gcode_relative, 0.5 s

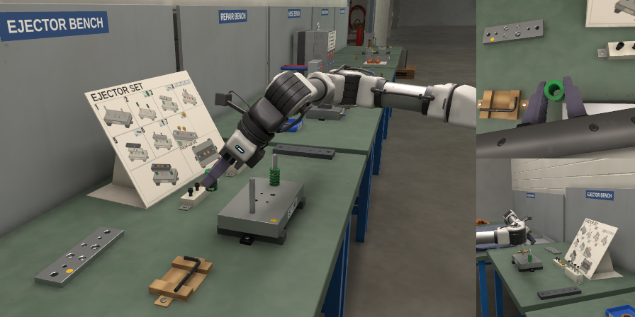R 704 399 128, 61 27 -74, 41 -91 0, 23. Base. Camera 214 1009 435, 54 -78 -32, -83 -56 -2

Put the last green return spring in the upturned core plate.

G91 G1 X-56.5 Y-43.3 Z26.0 A0.2 B-0.2 C-0.9 S0.3
